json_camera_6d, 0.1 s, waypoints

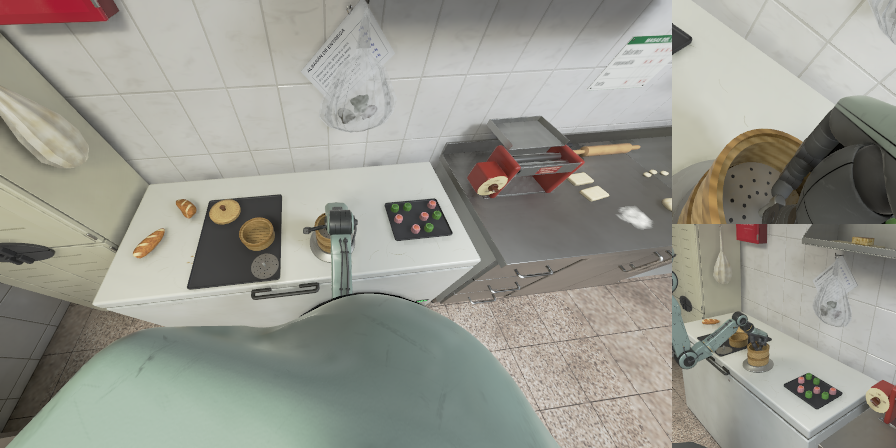R -13 13 873, -1 52 85, -3 -85 52, 0, tips 19 43 149, 21 70 151, 8 54 78, -14 51 69. Base. Head 26 56. Camera 847, 0 -56 -83
{"arm": {"position": [-0.013, 0.013, 0.873], "rotation": [-1.000, 0.023, -0.021, -0.030, -0.852, 0.522], "gripper": 0.000, "thumb": [0.019, 0.043, 0.149], "index": [0.021, 0.070, 0.151], "middle": [0.008, 0.054, 0.078], "ring": [-0.014, 0.051, 0.069]}, "base": [0.000, 0.000, 0.000], "head": [0.454, 0.975]}

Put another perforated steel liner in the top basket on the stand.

{"arm": {"position": [-0.013, 0.014, 0.874], "rotation": [-1.000, 0.023, -0.020, -0.030, -0.851, 0.524], "gripper": 0.001, "thumb": [0.019, 0.042, 0.149], "index": [0.021, 0.071, 0.151], "middle": [0.008, 0.054, 0.078], "ring": [-0.014, 0.051, 0.069]}, "base": [0.000, 0.000, 0.000], "head": [0.446, 0.975]}
